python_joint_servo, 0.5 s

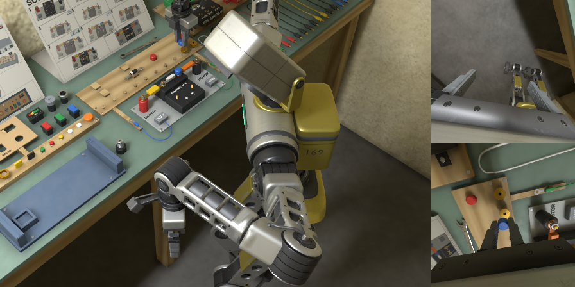R joints 37 110 -59 99 -76 68 126, 268 -572 931, 0 0 -100, -70 71 0, 22. L joints 1 115 23 126 -56 93 -138, 293 312 1115, 0 0 -100, 0 -100 0, 110. Torso joints 413. Base. Camera 277 1031 2279, -6 -64 -76, -100 5 4
right.servo_j([0.639, 1.927, -1.029, 1.719, -1.325, 1.181, 2.191])
right.gripper.move(0.022)
left.servo_j([0.014, 2.002, 0.398, 2.194, -0.985, 1.624, -2.417])
left.gripper.move(0.110)
torso.move(0.413)
base.move(0.000, 0.000, 0.000)

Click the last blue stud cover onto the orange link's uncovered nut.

right.servo_j([0.691, 2.167, -1.070, 2.139, -1.306, 1.107, 2.392])
right.gripper.move(0.000)
left.servo_j([0.011, 2.003, 0.398, 2.194, -0.986, 1.621, -2.416])
